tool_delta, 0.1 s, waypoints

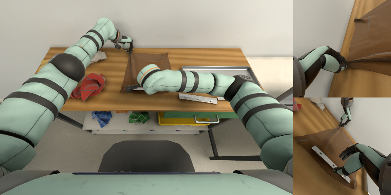R 3 454 311, 0 100 2, -1 -2 100, 36, tips 12 15 105, 18 63 105, 3 63 105. L -107 484 576, 2 100 2, -72 3 -70, 0, tips 12 -36 103, 18 -47 105, 3 -46 104. Base. Head 0 55. Camera 1355, 0 88 47, 100 0 0

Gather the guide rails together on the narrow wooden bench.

R500500508499500499498t501501500i500499500m500499500 L500499499500500501500t501490496i499507497m500501499 B500500500 E499500
